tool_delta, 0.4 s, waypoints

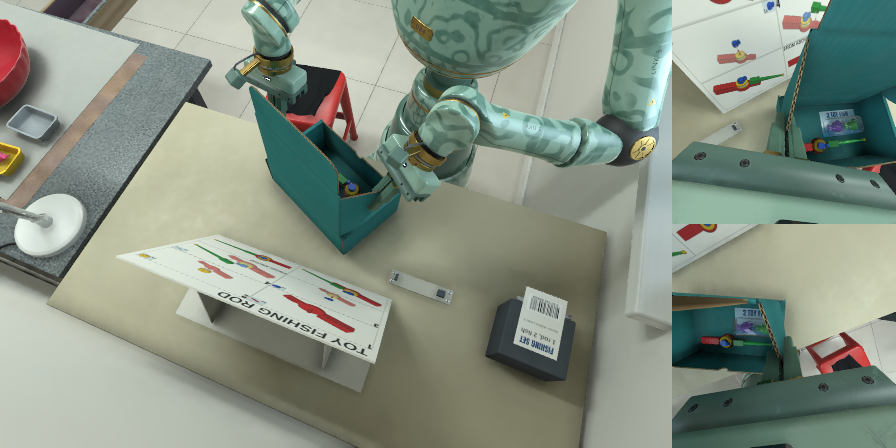R -144 621 517, -11 98 -15, -85 -1 53, 2. L 44 625 316, -57 77 -28, -42 2 91, 2. Base. Camera 1581, -4 92 40, 100 4 0

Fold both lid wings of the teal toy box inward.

R490480508494513530498 L489523504520514478498 B500500500
